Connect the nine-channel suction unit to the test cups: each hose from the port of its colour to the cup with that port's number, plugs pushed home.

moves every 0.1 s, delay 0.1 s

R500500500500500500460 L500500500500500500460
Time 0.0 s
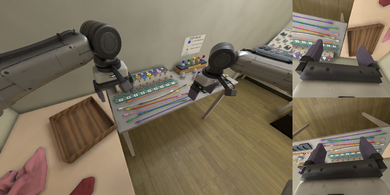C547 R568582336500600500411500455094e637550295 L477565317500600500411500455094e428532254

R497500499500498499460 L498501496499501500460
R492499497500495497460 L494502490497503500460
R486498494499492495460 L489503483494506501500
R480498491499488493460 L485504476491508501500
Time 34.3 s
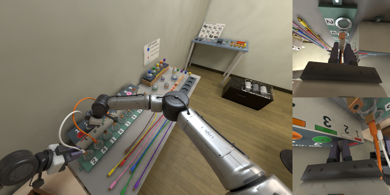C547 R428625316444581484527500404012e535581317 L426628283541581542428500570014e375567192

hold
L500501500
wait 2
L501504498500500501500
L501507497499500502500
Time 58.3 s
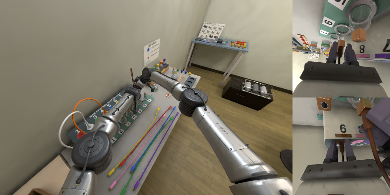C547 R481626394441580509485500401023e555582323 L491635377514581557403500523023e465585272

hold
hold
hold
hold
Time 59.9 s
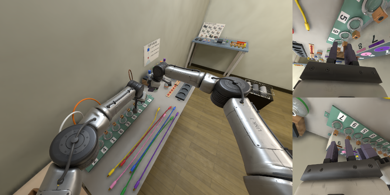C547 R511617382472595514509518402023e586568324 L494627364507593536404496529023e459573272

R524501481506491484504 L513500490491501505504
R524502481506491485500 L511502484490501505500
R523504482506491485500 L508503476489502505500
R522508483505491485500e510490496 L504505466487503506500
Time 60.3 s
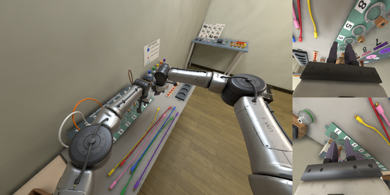C547 R522618374492597522527523407023e594563322 L499628358501598522405494532024e469574273

R520510484506491484500e508492496 L502506457485503507500e480488501
R520512485506492485500e508496497 L500508449483503508500e479487499
R520513485506492486500 L498509445482503508500e480488499
R519513486505492486500 L498509444483503508500e480493498
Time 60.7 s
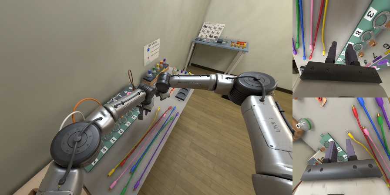C547 R531622368510595531544524413027e599560321 L501630339492600500408492538027e462569272

R519513487505492485500 L498508443483503508500e482496498
R519513487506492485500 L498508443482503508500e486498498
R519513486506491486500 L497508444482503508500e490500499
R519513486506491486500 L498509443482503508500e492502499
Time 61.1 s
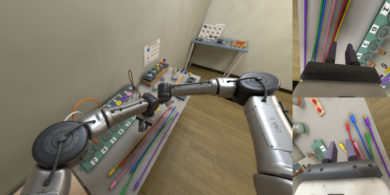C547 R539628362525588542559521422027e601560320 L500634316480595476410492544027e454567272

R519513486506492485500 L498508443482503508500e493504499
R519512487506492485500e504508500 L498507444482503508500e496506499
R518512487505492486500e507514499 L498507444482503508500e497510501
R518512486505492486500e506512499 L499507444482503508500e497510501
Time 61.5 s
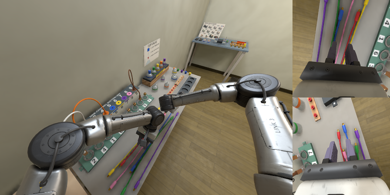C547 R548633356536577553572513432027e603561319 L500637292468583454413494550027e451568271

R518513487506492486500 L499507445482503508500e500510500
R516511488506493487500e502511500 L498506449484503507500
R514509490505494489500e505514499 L499505457487502506500
R510507492503496492500e504512499 L499504469490501505500
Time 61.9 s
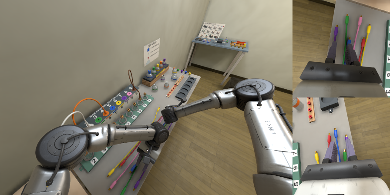C547 R555638351543564564581504441027e605566319 L499639270458566438416498555027e451572271

R507505496502497495500 L500503480493501503500
R503502499501498497500 L500501490
R501501499 L500501495498500500500
R500500499
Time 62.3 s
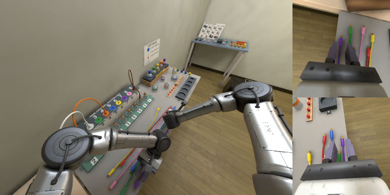C547 R557640350545559567583500444027e606569319 L500640262455559434417499556027e451575271

hold
hold
hold
R503506504 L496505495
R506512508 L492510489
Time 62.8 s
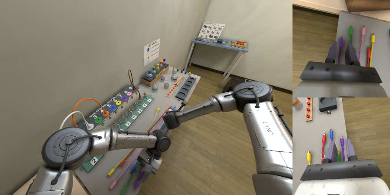C547 R558640349545559567583500444027e606569319 L500640262455559433417500556027e451576271

R507517509e504513499 L489514486
R506517509e505517498 L490515487e495505499
R505515507e503514498 L493515491e496507499
R504512505 L496512494e498509499
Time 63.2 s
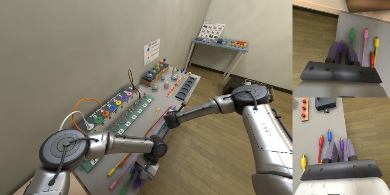C547 R560646353545559567583500444027e608575318 L495646256455559433417500556027e448578270

L498507497e498507499
R500503501 L499503499
R500501500
R500501500500500500474 L500501500500500500473
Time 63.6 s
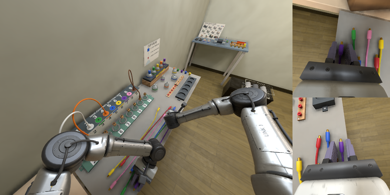C547 R561649354545559567583500444027e608576318 L495649255455559433417500556027e447581270

hold
hold
hold
hold
hold
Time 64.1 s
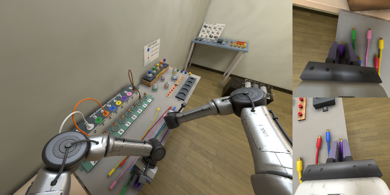C547 R561649354545559567583500444012e608576318 L495649255455559433417500556021e447581270

hold
hold
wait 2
R501499500498500502500 L500498501503500499500
R501496500496501506500 L501496502507499498500
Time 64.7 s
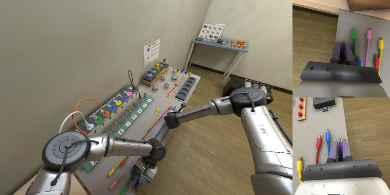C547 R561649354545559567583500444012e608576318 L495649255455559433417500556012e447581270

R501491500493501509500 L502492502511498497500
R501488501491501511500 L503488503514498496500
R501487501489502513500 L504486504516498495500
R501486500488503514500 L504486505517498495500
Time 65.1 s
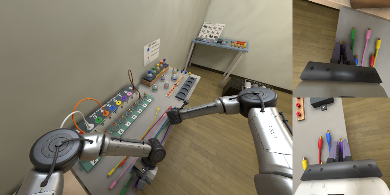C547 R561646355538570561582504443012e614574316 L495646256458570442416495554012e444575270

R501485500488502515500 L504486505517498494500
R501485501489502515500 L504485505517498494500
R501485501489502514500 L504485505517497495500
R501485500488502514500 L504485504518497495500
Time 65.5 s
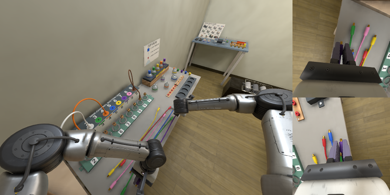C547 R562640355524586545578511439012e623571310 L497640258466585460414488549012e440565268

R501485500488502515500 L504485505518498494500
R500485500489503515500 L504485505517498494500e495476494
R500486500489504514500 L506485508517496495500
R500486499489504514500 L508486512517495495500
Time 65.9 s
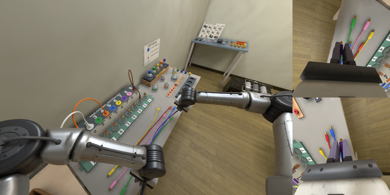C547 R562634355505596529573516434012e630569305 L499634260474595484411483542012e437555266

R500488498489506514500 L511488515517494495500
R499488497490507514500 L514489517516492495500
R499489497490507513500 L515490519516491496500
R499490498490508513500 L515490521516492496500
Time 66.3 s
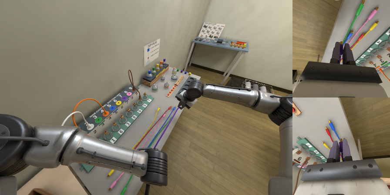C547 R562628354487598513564518425012e634569302 L503628266481598506406480529012e438548264

R497490499490508513500 L513489522516492495500
R494490502490508512500 L510489525515491495500
R486491509491509512500 L503490532515490496500
R479492518491510511500e485496514 L495490541514490496500e496493496
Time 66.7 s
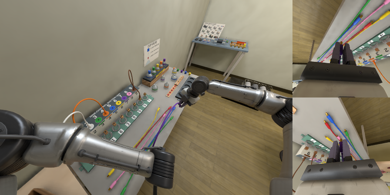C547 R560624354470595501551517416012e636570300 L509624276485595526402481511012e442544265

R472494526493509509500e475495521 L485492546511491496500e488495494
R467495532495508507500 L478493549509491497500
R465498533495508505500 L475494549507491497500
R465498534496508505500 L475495549506492497500
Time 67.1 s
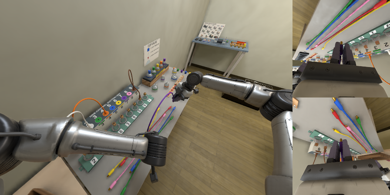C547 R549620364457590495537513408012e626568308 L503620295485590540401486494012e438542262

R465498534496508505500 L475496549507492498500e489506498
R464498535496508505500 L475495549507492498500e493505499
R464498535496508504500 L475495549507492497500e494507500
R465498534496508505500 L474495548506492497500e495509501
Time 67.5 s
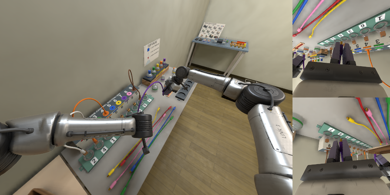C547 R534620378450586494525508404012e608570318 L492618316482587546402490481012e433545261

R467500530496508505500 L476496547506492498500e499511503
R470501525497507504500 L478497546506492498500e503512505
R472504517497507503500 L478499546505492498500e507514507
R475507509498508502500 L478501547503492498500e511516508
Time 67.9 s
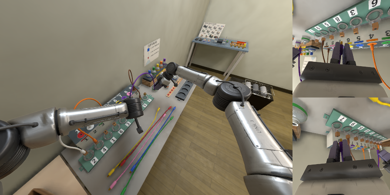C547 R519619390444582495514503401012e588573324 L481616336479583551405496468012e432550263

R477510503498507501500 L479503546502493499500
R480509501499505501500 L481504544502495499500
R482508501499504501500 L482504542502497499500
R483507500 L484504538501498500500
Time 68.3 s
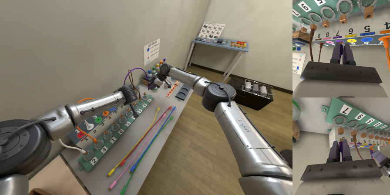C547 R509623393441581498504501400012e579576325 L471617355475582552409499459012e437558266

R487506500500501500500 L488505529
R491506500 L492506521500499500500
R496508500 L496507512
R498509500 L500508505
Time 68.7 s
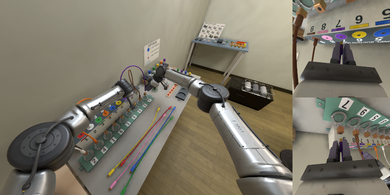C547 R503626393441581499502500400012e574578325 L465619368474582552410499456012e446566270

R499506500 L501506502
L500504501
R500501500
hold
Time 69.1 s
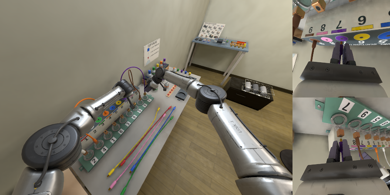C547 R503628393441581499502500400012e573579325 L464621370474582552410499456012e448569271

hold
hold
R500502500500501500500 L500502500501500500500
R501504499 L501504499502500500500e497498499
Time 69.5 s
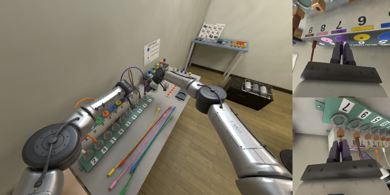C547 R503628393441581499502500400012e573579325 L464621370474582552410499456012e448569271

R501505499 L500505499502500500500e498498500
R500504500 L500504500
R499504500e498498500 L500504500
R500504500 L500504499
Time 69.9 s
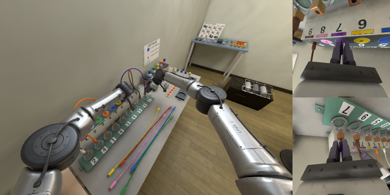C547 R503630392441581499501500400012e574580325 L464623370474580553410500456012e447569270

R501506499 L500506499499500500500
R501508498500500499500 L500508499
hold
L500505498
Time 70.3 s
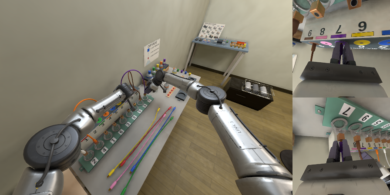C547 R503632392441581500501501400012e574580325 L464625370474580553410500456012e447570270

hold
hold
R501509497500500498500 L500507498498500499500
R501512496 L500510497
R502514495499500497500 L500512496497500499500
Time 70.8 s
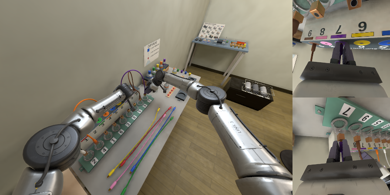C547 R503632392441581500501501400012e574580325 L464625369474581553410500456012e447570270

R502514495499500496500 L500512495
R502513495 L500511495
R501511495499499498500 L500510496
R501508496499499500500 L500508497499500500500
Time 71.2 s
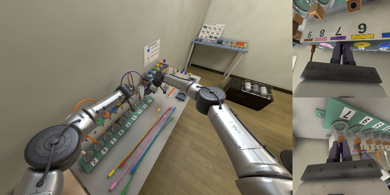C547 R503634392442582500501501400012e574581324 L464626369475581553410501456012e447571270

R501504497499500500500 L500505498
R500500499499500500500 L501502499500500501500
R500497500500500501500 L500499500501500501500
R500496500
